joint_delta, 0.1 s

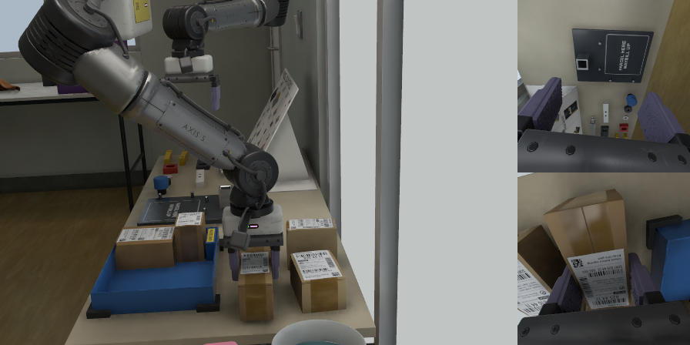R joints 10 74 -53 93 67 -51 -68, 317 -529 58, 0 0 -100, -100 2 0, 54. L joints 75 -11 -104 117 71 -85 32, 198 -139 268, 0 -3 -100, -99 15 0, 94. Torso joints 511. Base. Camera 319 -1421 496, 1 96 -29, 100 -3 -5

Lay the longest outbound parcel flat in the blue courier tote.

R499540508547515490516496 L500500500499500500500500
